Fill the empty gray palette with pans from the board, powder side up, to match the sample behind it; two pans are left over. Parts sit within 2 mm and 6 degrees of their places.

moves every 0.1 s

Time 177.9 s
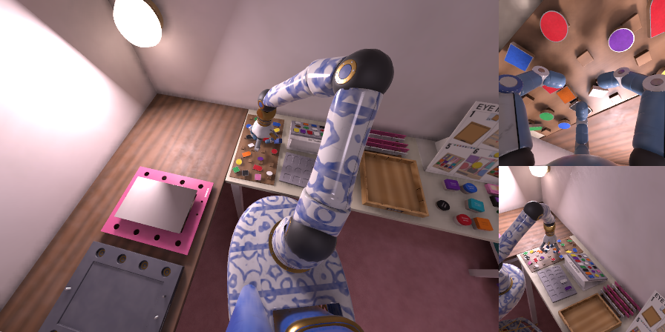C561 R510672379492600501402493481046t500469632i526515632m473515633e551556329

R481501535501499502500
R487501528
R493500520501500502500
R496500512
R499500505
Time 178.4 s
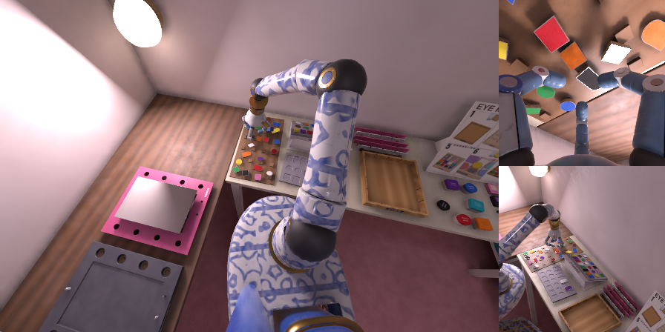C561 R503672392490599501403490480046t500469632i526515632m473515633e548564336

hold
hold
hold
hold
R498500499499496494500
R495502498497492489500
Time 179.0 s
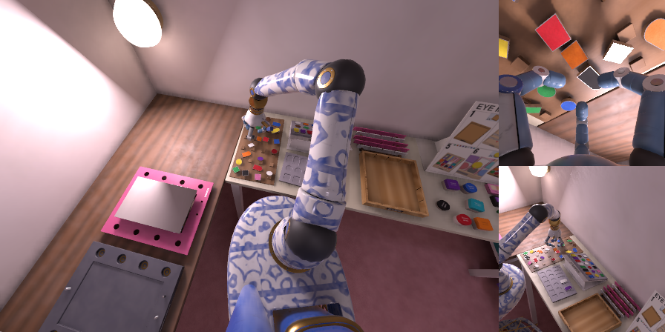C561 R503672392492600501403493478046t500469632i526515632m473515633e546564337

R495505499498494491500
R499508499
R501509499
R500508500
R499505500
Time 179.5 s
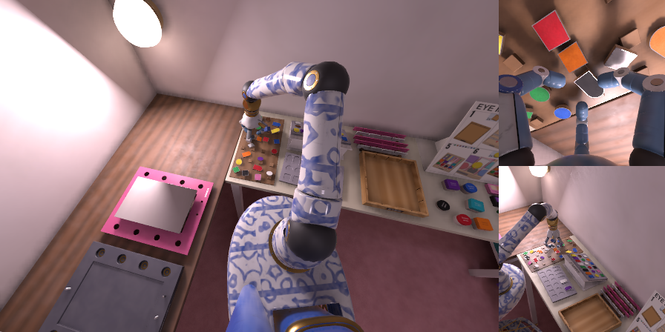C561 R502677392500600499404500473046t500469632i526515632m473516633e542567339

hold
hold
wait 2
Rt500504500i496498500m504497500
hold
Ri496498500m504497500
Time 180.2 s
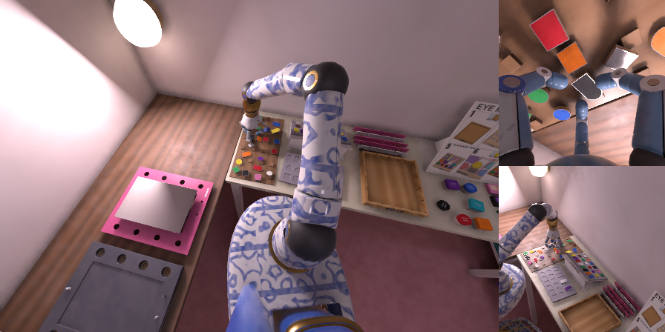C561 R502677392500600499404500473038t500472632i523513632m476513633e542567339

Rt500505501i496498501m505498500
Ri496498501m505498500
Rt500504500i496498500m505498500
Rt500503500i495497500m504497500
Rt500499499i498499499m501499499
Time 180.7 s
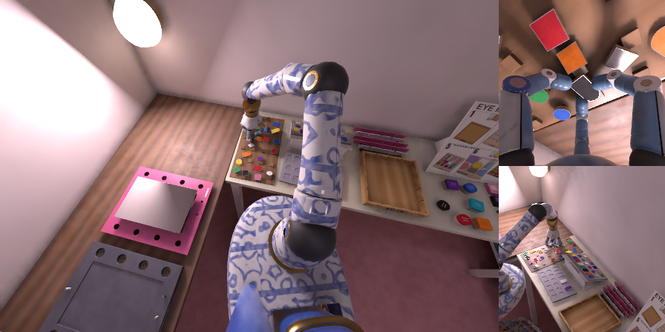C561 R502677392500600499404500473029t500477633i519511634m481511634e542567339

Rt500501498i496498497m504498497
Rt500503497i493497495m507497495
Rt500504498i492496495m508496495
hold
hold
